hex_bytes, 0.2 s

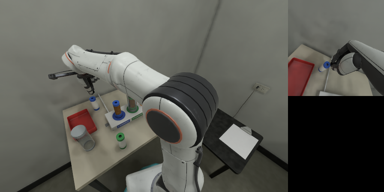R -331 421 524, -2 100 6, -44 -6 89, 4, tips 22 53 176, 33 78 178, 8 80 178, -14 61 80, -31 59 72. Camera 609, 0 67 74, 100 0 0

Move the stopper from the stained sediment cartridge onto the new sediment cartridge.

860881893800800800FFF800800800800800800800800800800800800800800800
